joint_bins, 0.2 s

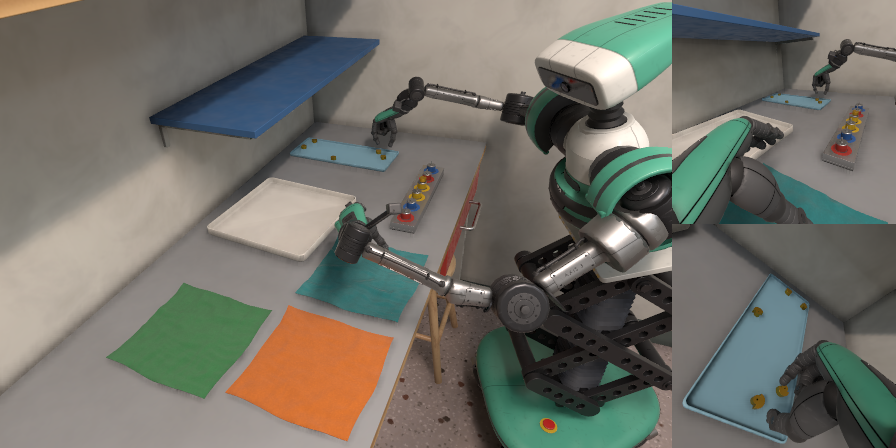R joints 11 71 16 97 54 -72 32, 524 -559 64, 0 1 -100, 87 -49 0, 19, tips 15 23 124, 15 70 125, 6 43 74, -10 40 66, -21 39 60. L joints 65 17 -23 68 96 -88 -27, 581 34 115, -40 -54 -74, -45 82 -35, 96, tips 15 12 123, 21 -106 124, 4 -106 125, -12 -107 122, -28 -104 102. Torso joints 151. Base. Camera 606 964 760, 5 -83 -56, -100 -3 -5

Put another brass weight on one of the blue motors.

146 131 105 110 126 137 130 50 128 128 128 128 128 128 128 128 128 128 128 128 128 128 128 128 128 128 128 128 128 128 255 128 128 128 128 128 128 128 128 128 128 128 128 128 128 128 128 128 128 128
